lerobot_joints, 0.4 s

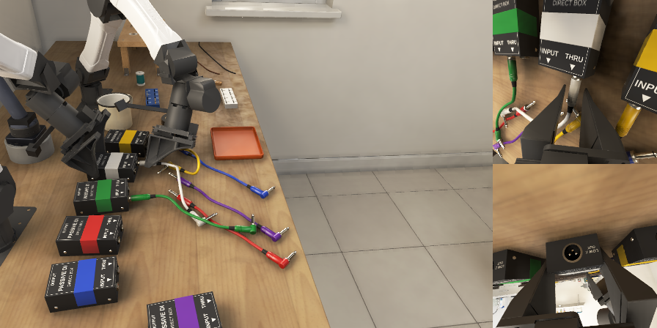R joints 78 -9 139 38 130 72, 184 -82 25, 66 3 -75, -4 100 0, 65. L joints 42 34 90 44 60 43, 296 -58 23, -20 -49 -85, -2 87 -49, 27. Camera 481 -829 548, 5 83 -56, 100 -2 5
{"right_j1.pos": 78.3, "right_j2.pos": -9.3, "right_j3.pos": 139.2, "right_j4.pos": 37.9, "right_j5.pos": 130.0, "right_j6.pos": 71.6, "right_grip.pos": 86, "left_j1.pos": 41.7, "left_j2.pos": 34.3, "left_j3.pos": 90.4, "left_j4.pos": 43.6, "left_j5.pos": 60.5, "left_j6.pos": 43.2, "left_grip.pos": 36}

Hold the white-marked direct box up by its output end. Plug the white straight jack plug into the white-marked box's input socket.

{"right_j1.pos": 78.2, "right_j2.pos": -9.2, "right_j3.pos": 139.1, "right_j4.pos": 37.9, "right_j5.pos": 129.9, "right_j6.pos": 71.6, "right_grip.pos": 73, "left_j1.pos": 41.8, "left_j2.pos": 34.3, "left_j3.pos": 90.7, "left_j4.pos": 42.9, "left_j5.pos": 60.1, "left_j6.pos": 43.7, "left_grip.pos": 2}
